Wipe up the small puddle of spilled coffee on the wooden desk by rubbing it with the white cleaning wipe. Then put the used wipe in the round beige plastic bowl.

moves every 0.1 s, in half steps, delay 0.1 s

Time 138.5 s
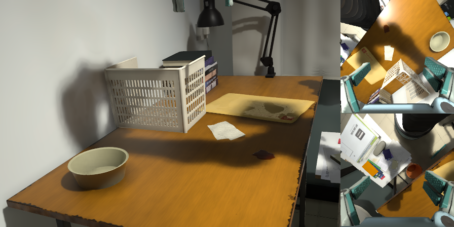C519 R654565539500600500406500465120e674524485 L520512468500600500406500465120e534422419

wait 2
L495502497502498500500
L488504491502496498500
L481508486504492499500
L474514480506490499500
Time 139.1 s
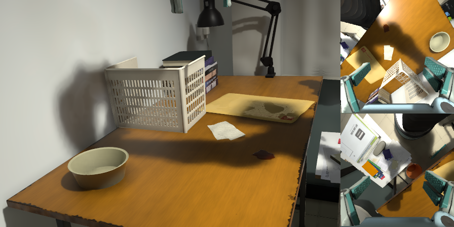C519 R655565539500600500406500465120e674524485 L518513467501600501407501463120e533423417

L467522474506488499500
L464530470509484498500
L462540467511480498500
L462550467511478498500
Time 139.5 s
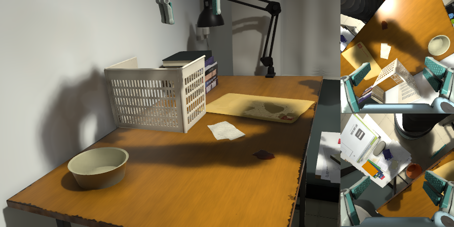C519 R654565539500600500406500465120e674524485 L512517462502600507410505456120e526431407

L465560470511476498500
L471572473511474496500
L478582477513470497500
L481590484511466498500e502644445
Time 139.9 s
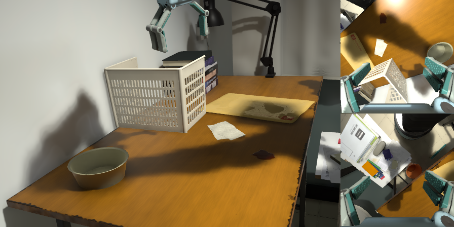C519 R654565539500600500406500465120e674524485 L505531455504598517421514440120e520452392

L486598491508462500500e513644466
L489604494504460501500
L497606503500456502500
L510608512496456501500
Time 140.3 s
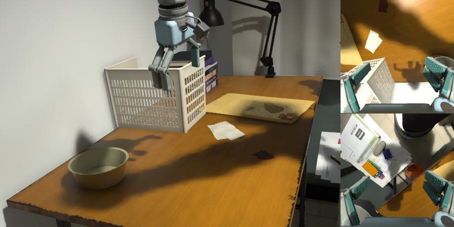C519 R654564539500600500406500465120e674524485 L502552453500597523440519422120e522482384

L528606524492454498500
L544596534490458498500
L560586544488460497500
L573572550487464495500
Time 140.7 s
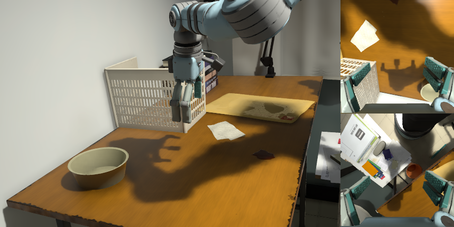C519 R654565539500600500406500465120e674524485 L508573458497598517467515407120e534511393

L582558556487468495500
L584542557489474496500
L584530555489478496500
L576518547491482496500
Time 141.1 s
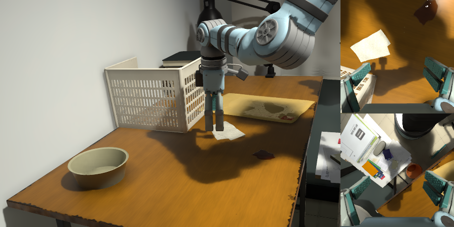C519 R654565539500600500406500465120e674524485 L525585470498600507488507401120e550527410

L567510541493486496500
L554504532492490498500
L540500525494492499500
L523500515
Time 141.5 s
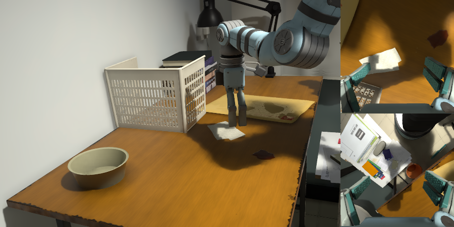C519 R654565539500600500406500465120e674524485 L538587478499600500498500400120e562532422

hold
L502500500
hold
hold
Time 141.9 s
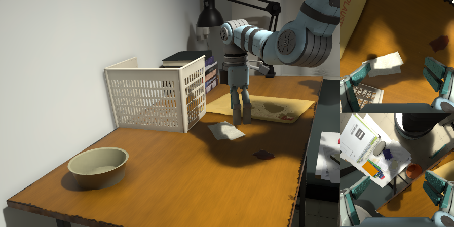C519 R654565539500600500406500465120e674524485 L540587479500600500499500400120e564532424

L494502509500500500488
L486504519500500500467
L479506530
L476510536500500500460
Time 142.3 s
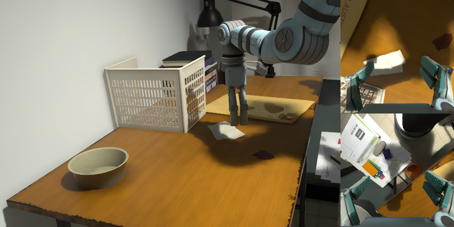C519 R654565539500600500406500465120e674524485 L538587482500600500499500400099e563531427

L473512539
L473514539502500500489
L479518530502500500500
L486518517
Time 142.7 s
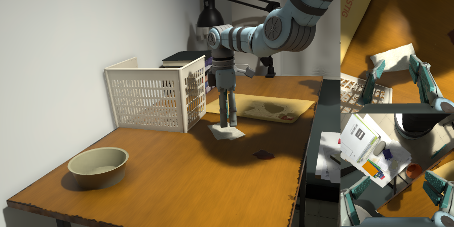C519 R654565539500600500406500465120e674524485 L532591490501600500499500400059e561526436

L492512509
hold
hold
hold
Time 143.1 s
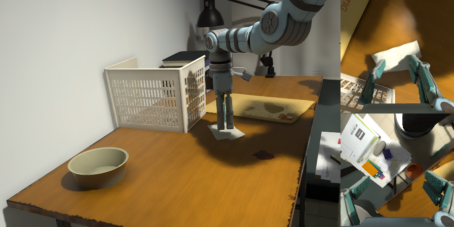C519 R654565539500600500406500465120e674524485 L531593491501600500499500400060e560523440

hold
L500504500
L500510500
L502512502
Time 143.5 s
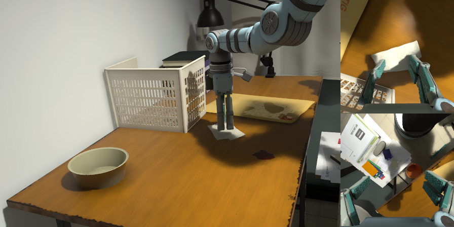C519 R654565539500600500406500465120e674524485 L531593491500600500499500400060e560523440

L502512500
L500510500
L500510500
L500510500
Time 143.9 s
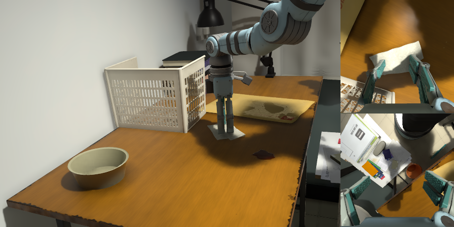C519 R654565539500600500406500465120e674524485 L531596491500600500499500400060e560523441

L500512500
L500512500
L500510500
L500500500
